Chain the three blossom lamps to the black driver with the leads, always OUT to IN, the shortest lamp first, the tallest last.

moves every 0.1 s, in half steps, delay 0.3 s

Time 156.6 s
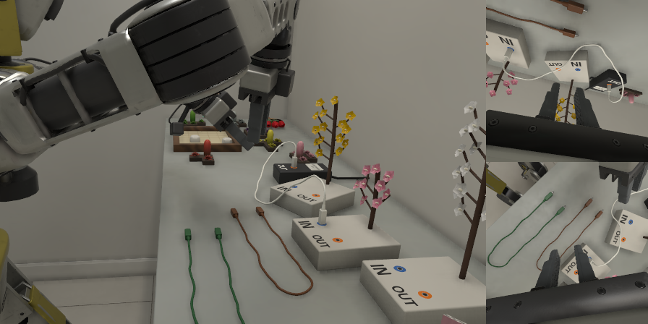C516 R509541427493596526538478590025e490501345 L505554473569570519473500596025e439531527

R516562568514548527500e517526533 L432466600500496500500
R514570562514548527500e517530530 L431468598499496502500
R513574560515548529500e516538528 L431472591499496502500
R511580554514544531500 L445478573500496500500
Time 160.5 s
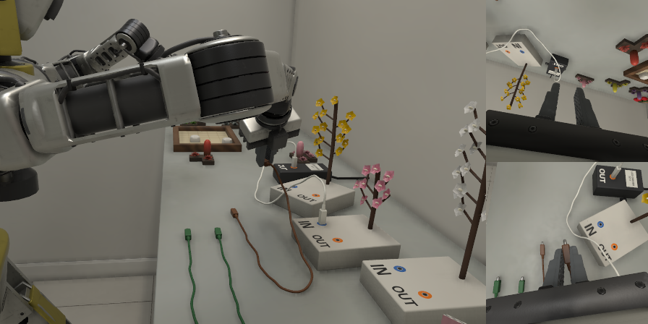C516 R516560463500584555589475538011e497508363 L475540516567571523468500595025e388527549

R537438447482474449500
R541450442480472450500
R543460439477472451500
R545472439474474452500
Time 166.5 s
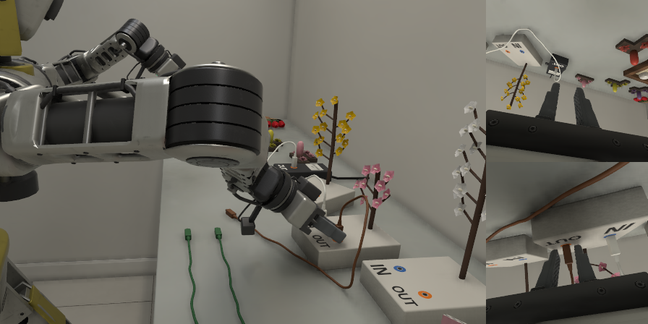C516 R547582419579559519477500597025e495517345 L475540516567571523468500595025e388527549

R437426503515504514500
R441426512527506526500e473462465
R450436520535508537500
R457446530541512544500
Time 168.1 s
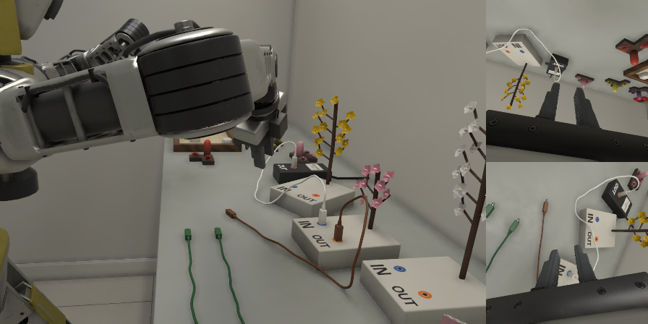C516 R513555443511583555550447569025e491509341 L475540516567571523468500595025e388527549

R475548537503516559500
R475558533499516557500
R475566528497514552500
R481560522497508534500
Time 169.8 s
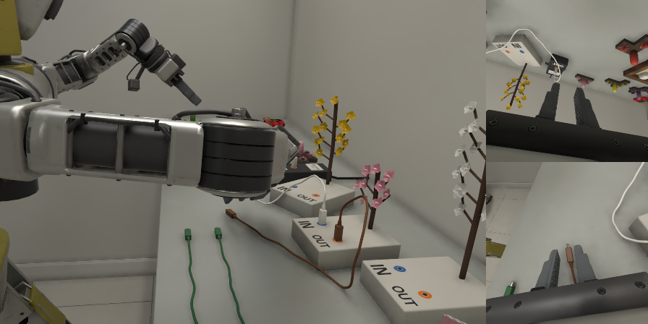C516 R499585464464571561586500551025e500531362 L475540516567571523468500595025e388527549

hold
hold
R500502500500500500475
hold
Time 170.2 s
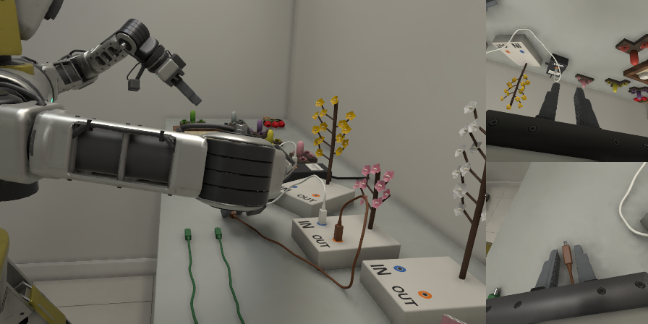C516 R498593465465571561587500550025e500535364 L475540516567571523468500595025e388527549

hold
hold
hold
hold
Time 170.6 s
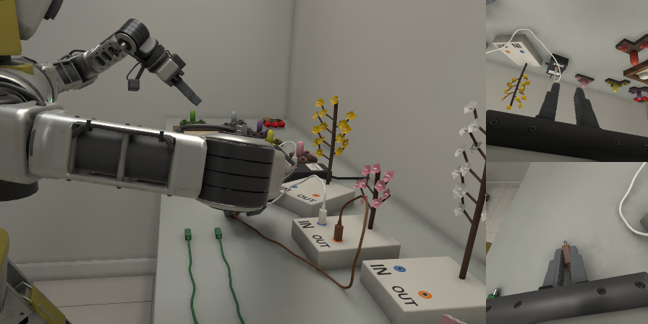C516 R498593465465571561587500550011e500536364 L475540516567571523468500595025e388527549

R500476500
R502446501501498498500
R510414507503492484500
R518402513508486470500
R524402518509480458500e498434508
R530414521509476449500
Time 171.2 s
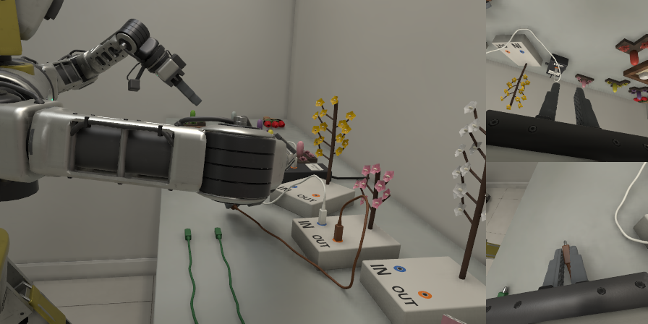C516 R499586465465571561586498551011e500533363 L475540516567571523468500595025e388527549

R533422523508474446500
R537428525506472445500
R539434525503472444500
R542440527501472443500
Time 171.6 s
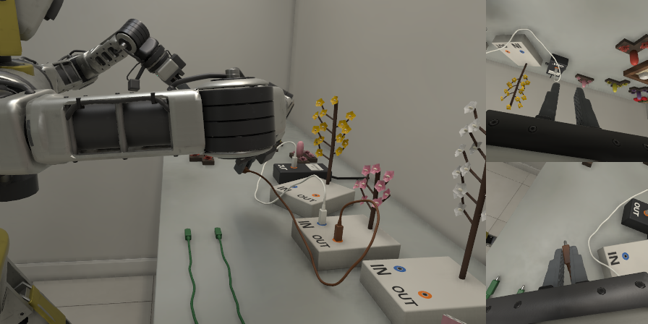C516 R504566469480576562572468562011e500520364 L475540516567571523468500595025e388527549

R544446528498472444500
R546452529496470445500
R545458531491470445500
R545466531489470444500e487468540
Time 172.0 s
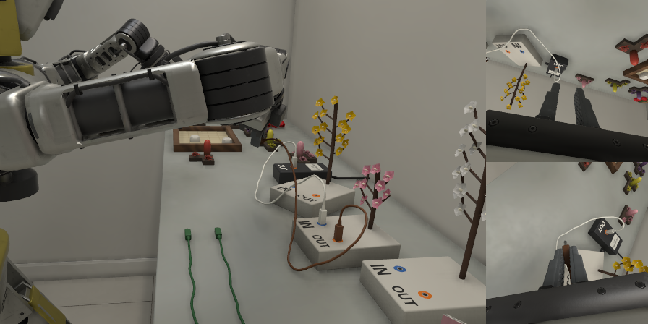C516 R513552474499579561538444573011e498511369 L475540516567571523468500595025e388527549

R544476528487470445500
R543482525484470446500
R540490524481472447500
R538498523477472447500
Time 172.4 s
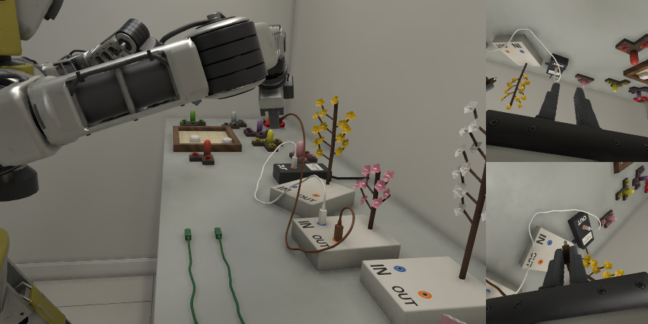C516 R523544481519579558496442581011e496505378 L475540516567571523468500595025e388527549

R534508521474472448500
R530518517473472449500
R525532512471472450500
R520550510471476455500
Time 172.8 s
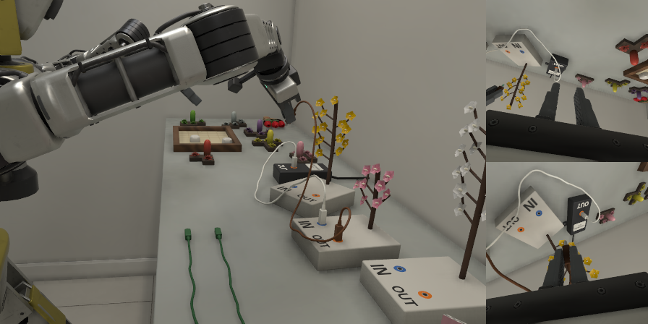C516 R531542486538577552459464584011e494502386 L475540516567571523468500595025e388527549

R511582505482486473500
R504606502
R500596500
R498564499
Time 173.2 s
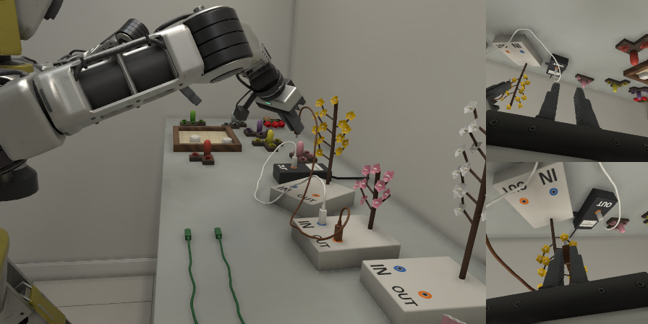C516 R536551488554571545437499578011e492502393 L475540516567571523468500595025e388527549

R498530499500500500500
hold
hold
hold
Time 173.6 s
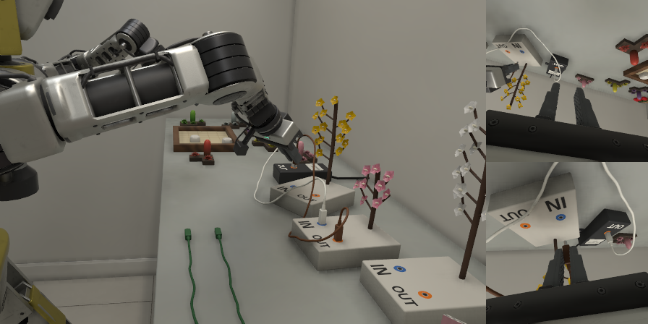C516 R536568488554571545436500577011e494509395 L475540516567571523468500595025e388527549

R501524498
R501546498
R501548498e502520510
R500530500e499510506
R500514500
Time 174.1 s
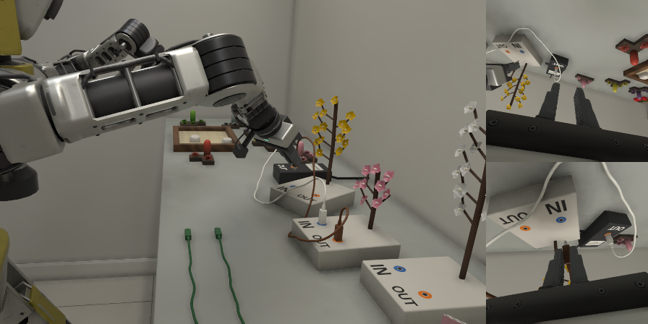C516 R536570488554571545436500577011e494511396 L475540516567571523468500595025e388527549

hold
hold
hold
R499504502
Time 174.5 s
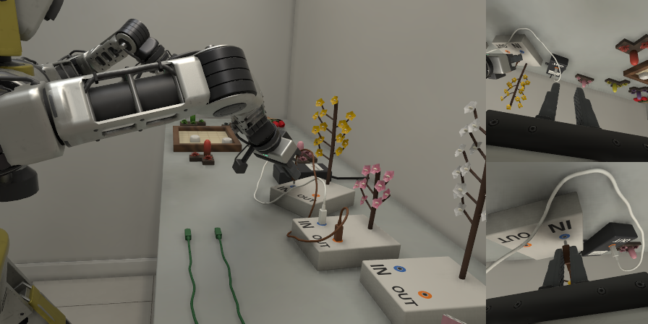C516 R536578488554571545436500577011e494514397 L475540516567571523468500595025e388527549

R499508502
R500514500
R500516500
R496524498497500501500
R495534496496500505500
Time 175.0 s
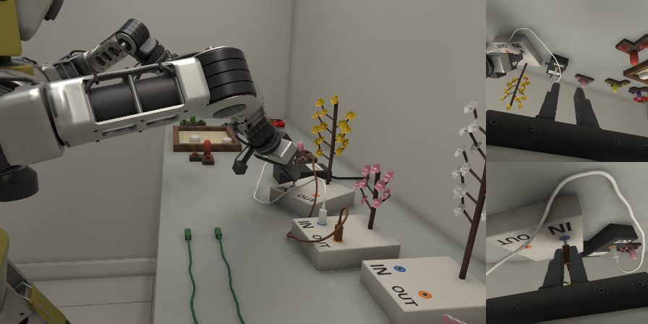C516 R536578488554571545436500577011e494515397 L475540516567571523468500595025e388527549

R494544495494500508500
R493550492493500510500
R493544492
R493542492
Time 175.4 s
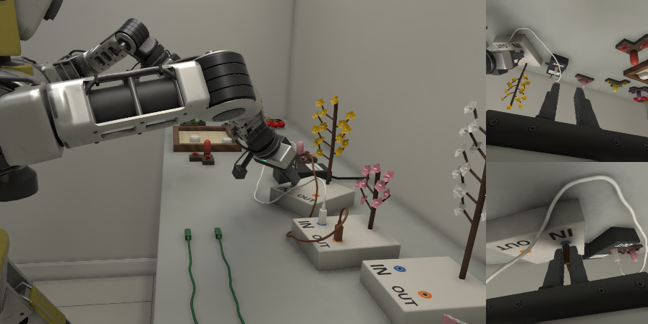C516 R536581488555570545436500577011e494516398 L474539516567570523468500595025e388527549

R494528495495500506500
R497512496496500503500
R498502499499500502500
R498496499
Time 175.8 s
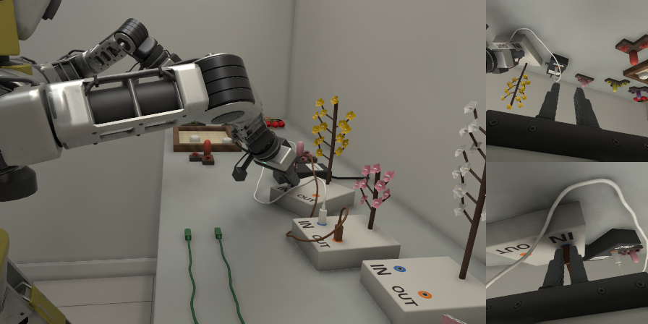C516 R536582488555571545436500577011e494517398 L474539516567570523468500595025e388527549

R500494500500500500500
hold
hold
hold
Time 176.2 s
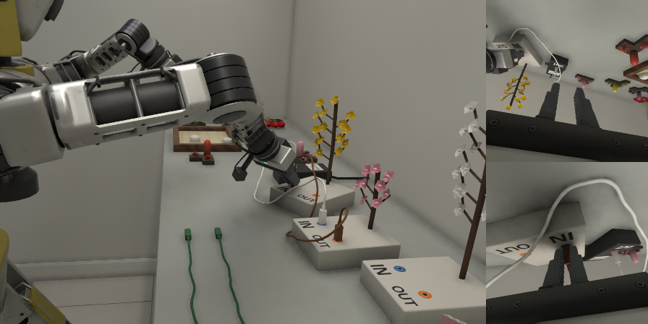C516 R536582488554571545436500577011e494517397 L475540516567571523468500595025e388527549

R498498499
R498500499500500500514
hold
hold
hold
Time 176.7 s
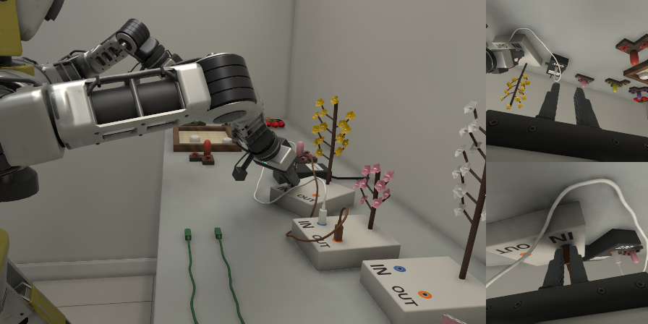C516 R536582488555571545436500577013e494516398 L475540516567571523468500595025e388527549

R499498497
R486482489
R471462477502502501500
R460436463508506506500
R456418454515512516500
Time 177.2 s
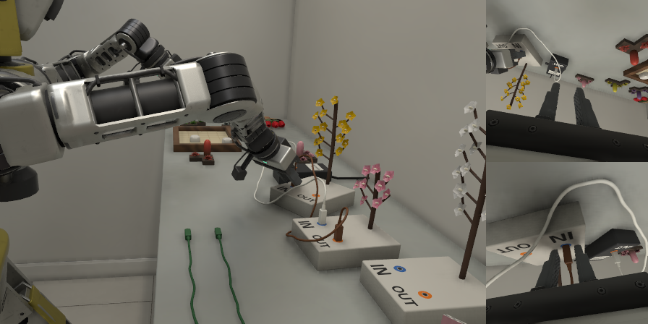C516 R536581488554571545436500577025e494516397 L475540516567571523468500595025e388527549

R456420454522520528500
R458434458529528536500
R463448458533532542500e503482430
R465456457534532545500e501488429
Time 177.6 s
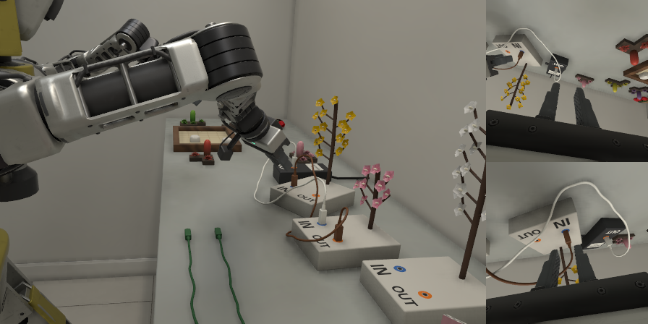C516 R527567480552571547442489581025e495507387 L475540516567571523468500595025e388527549

R466464455531534546500
R466470455528534547500
R467478453526534548500
R468486451525534550500
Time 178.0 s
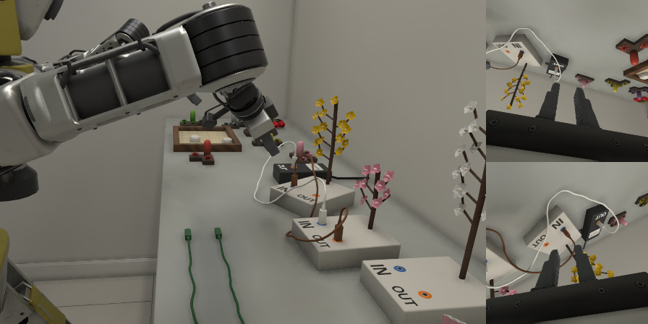C516 R519556471541574554470456584025e496502372 L475540516567571523468500595025e388527549

R468494451523534549500
R467500453520534550500
R469506454519534552500
R472512453518534551500
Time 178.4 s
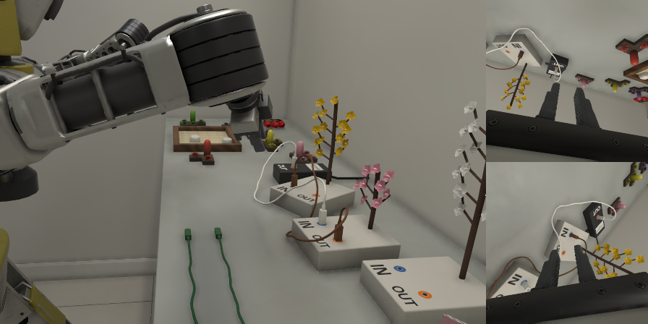C516 R512551460529575559510436576025e495504358 L475540516567571523468500595025e388527549

R472520453515534552500
R471526455514534553500e483526447
R472534457511534554500e482526449
R475538459510532554500e481528456
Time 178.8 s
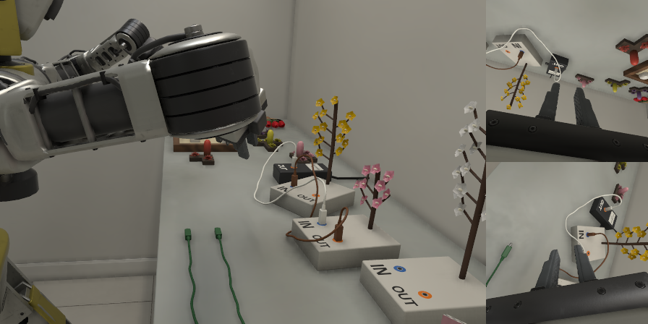C516 R506553450516575564552438559025e493509345 L475540516567571523468500595025e388527549

R476546462508532553500
R476552462505532554500
R475558464503532555500
R478564467501528549500
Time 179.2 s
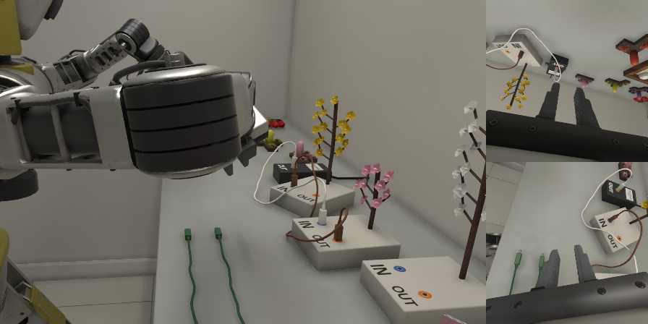C516 R500560441503573568585462537025e489515334 L475540516567571523468500595025e388527549

R481558475500518533500
R486548482499508515500
R494528490500502504500
hold
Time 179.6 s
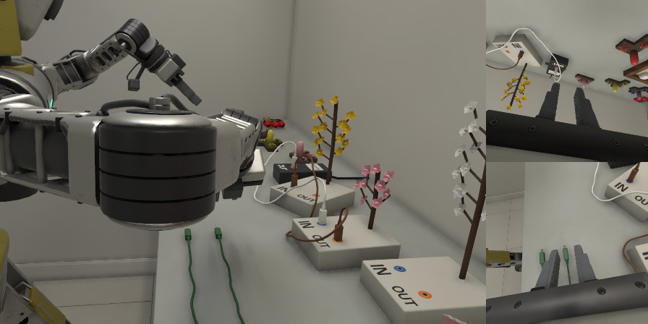C516 R495573434491571570599496516025e485523326 L475540516567571523468500595025e388527549

hold
hold
R498508514
R498520528
R496540536500498500500
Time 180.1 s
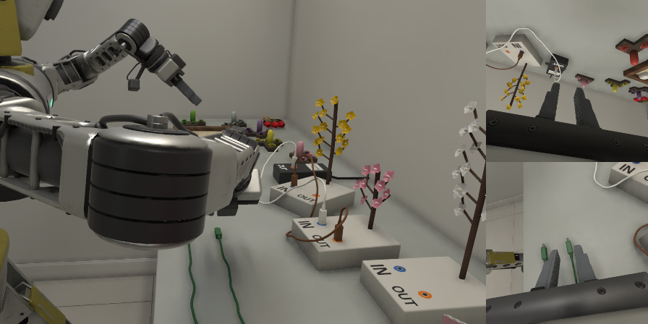C516 R494578432490571570599500514025e484526324 L475540516567571523468500595025e388527549

R494554535500496500500e527512540
R495556524e523514535
R499548511
R501534503500500500500
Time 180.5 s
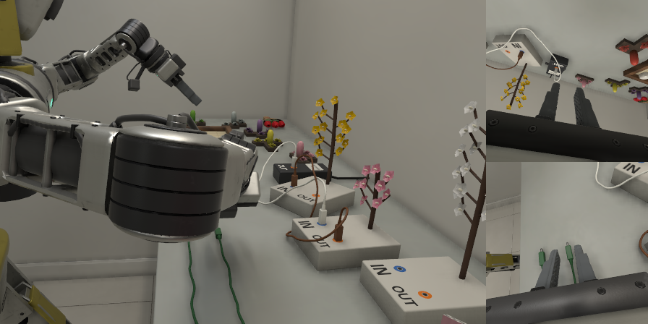C516 R493582437489571570599500515025e488527329 L475540516567571523468500595025e388527549

R500518500
R500506500
R500502500
R500502500500500500475
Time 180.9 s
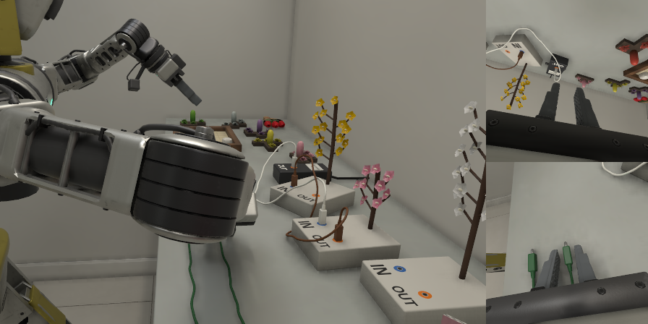C516 R493592440488571570599500517025e491530334 L475540516567571523468500595025e388527549

hold
hold
hold
hold
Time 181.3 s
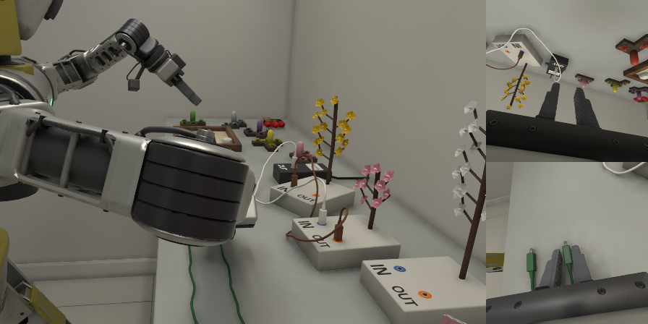C516 R493593440488570570599500517011e491531334 L475540516567571523468500595025e388527549

hold
R502476501
R504448502499498497500
R514418509499492484500
R525404517501484470500
R533406523500476458500
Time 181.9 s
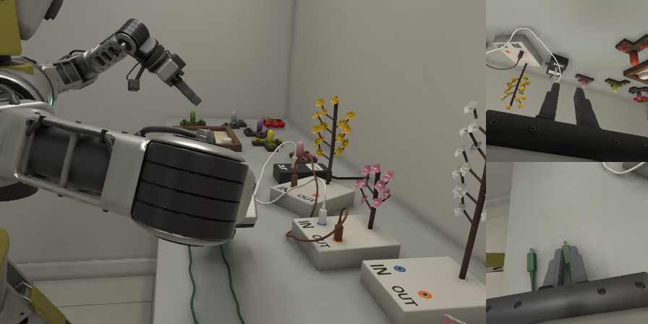C516 R493591440488571570599500517011e491530334 L475540516567571523468500595025e388527549

R539418525497470452500e508454524
R544428528496468449500e509452531
R548432530494470448500e510462534
R551436533494470448500e510468538
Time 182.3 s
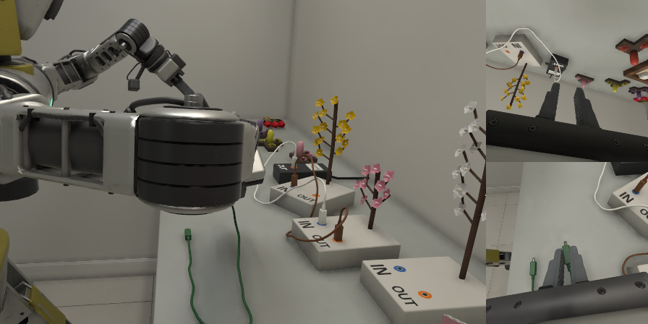C516 R497573443495572569594481527011e491522335 L475540516567571523468500595025e388527549

R552442534491468449500
R556448536489468448500
R558452537487468449500
R560458538485466448500
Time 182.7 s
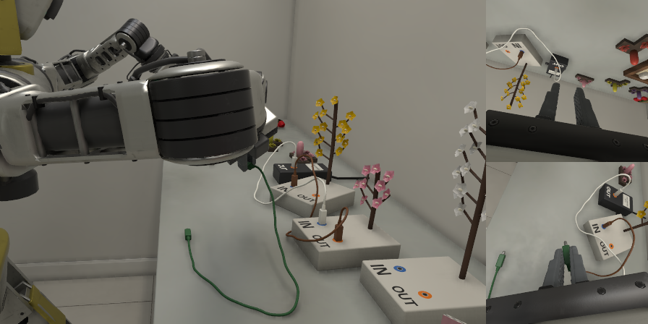C516 R507558450507575566572450548011e493514342 L475540516567571523468500595025e388527549

R560464538482466449500
R560470538481468451500
R560476538480468450500
R556482536477466451500e501482554
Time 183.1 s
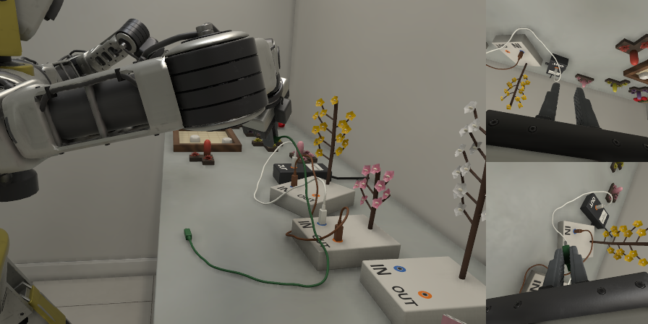C516 R520548457520576562536435568011e495508352 L475540516567571523468500595025e388527549

R554488535475466450500e499482553
R551496531472466451500
R548504530472466453500
R541512524469466454500
